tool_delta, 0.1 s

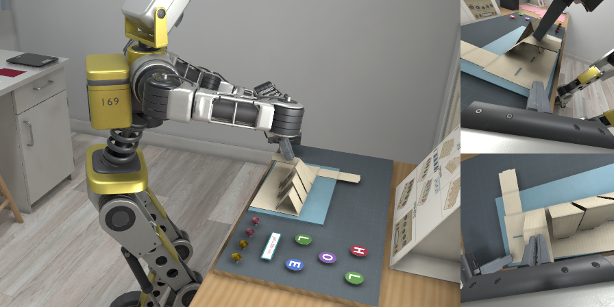R 205 719 1469, 41 91 -8, -30 5 -95, 4. L 200 777 1574, -8 44 -90, -99 1 10, 0. Base. Camera 817, 1 44 90, 100 -3 0

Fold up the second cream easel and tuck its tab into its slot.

R477497496495510500503 L485503506500496498500 B500500500
